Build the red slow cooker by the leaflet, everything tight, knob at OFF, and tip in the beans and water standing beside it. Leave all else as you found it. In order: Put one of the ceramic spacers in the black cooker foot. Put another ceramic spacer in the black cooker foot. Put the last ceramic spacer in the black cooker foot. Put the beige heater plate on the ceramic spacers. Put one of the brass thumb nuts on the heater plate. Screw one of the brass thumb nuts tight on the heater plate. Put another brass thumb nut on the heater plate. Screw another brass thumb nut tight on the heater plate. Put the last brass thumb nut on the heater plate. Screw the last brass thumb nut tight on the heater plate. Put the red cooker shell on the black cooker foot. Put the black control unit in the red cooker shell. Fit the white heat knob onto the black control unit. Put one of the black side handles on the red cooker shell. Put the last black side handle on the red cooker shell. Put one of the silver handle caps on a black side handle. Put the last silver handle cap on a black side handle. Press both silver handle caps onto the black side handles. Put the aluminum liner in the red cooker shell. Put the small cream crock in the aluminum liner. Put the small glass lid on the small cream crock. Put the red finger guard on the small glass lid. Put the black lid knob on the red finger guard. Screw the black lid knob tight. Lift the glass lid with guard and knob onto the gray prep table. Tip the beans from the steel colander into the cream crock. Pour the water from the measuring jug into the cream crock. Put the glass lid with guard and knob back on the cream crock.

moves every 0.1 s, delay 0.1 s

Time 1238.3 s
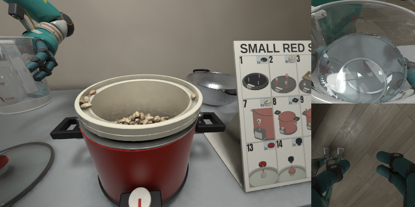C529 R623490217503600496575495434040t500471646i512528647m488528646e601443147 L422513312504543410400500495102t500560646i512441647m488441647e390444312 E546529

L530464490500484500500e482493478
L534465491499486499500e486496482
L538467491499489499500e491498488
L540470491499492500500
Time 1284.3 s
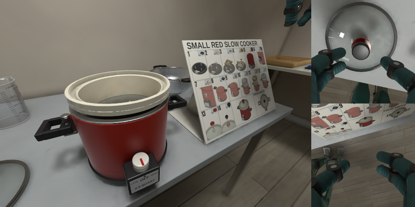C529 R574490326505600500596495527040t500471646i512528647m488528646e620443270 L409542276500600500576500565052t500535645i512466647m488466646e369452222 E488529

L499521499
L499519500
L500516500
L500509500
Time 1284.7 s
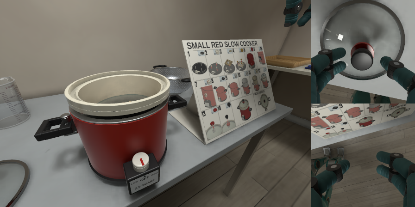C529 R574490326505600500596495527040t500471646i512528647m488528646e621443270 L409550276499600500576501565052t500535645i512466647m488466646e369456224 E488529

hold
hold
Lt500496500i500504500m500504500
Lt500488500i500512500m500512500
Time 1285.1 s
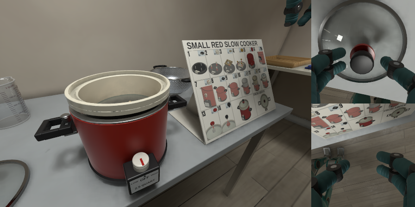C529 R574490326505600500596495527040t500471646i512528647m488528646e621443270 L409552276499600500576501565052t500535645i512466647m488466646e369457225 E488529

Lt500488500i500512500
Lt500495500i500503500m500504500
Lt500492498i500506499m500506499
Lt500483494i500513496m500513496
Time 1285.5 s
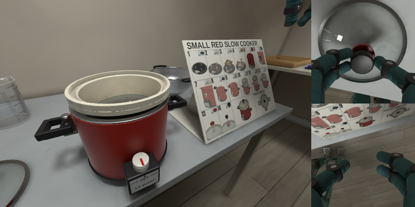C529 R574490326505600500596495527040t500471646i512528647m488528646e621443270 L409552276499600500576501565032t500525645i512476647m488475647e369457225 E488529

Lt500481493i500516495m500516495
Li500512496
Lt500481493i500513496m500517495
Lm500516495
